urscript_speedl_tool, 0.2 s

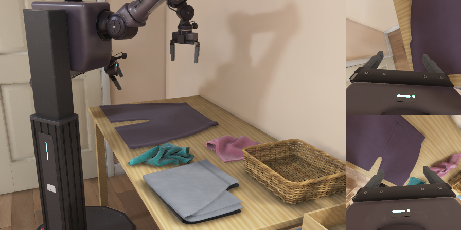R 55 297 1652, 0 100 0, 88 0 -47, 110. L -292 480 1959, 31 87 39, 4 40 -92, 110. Base. Camera 623, 0 33 95, 100 -1 0

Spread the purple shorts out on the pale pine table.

speedl(in_tool([0.000, 0.000, 0.000, 0.00, 0.00, 0.00]), a=5) # right
rq_move(0) # right
speedl(in_tool([-0.146, 0.037, 0.011, -0.44, -0.34, -0.69]), a=5) # left
rq_move(0) # left
set_base([0.000, 0.000, 0.00])
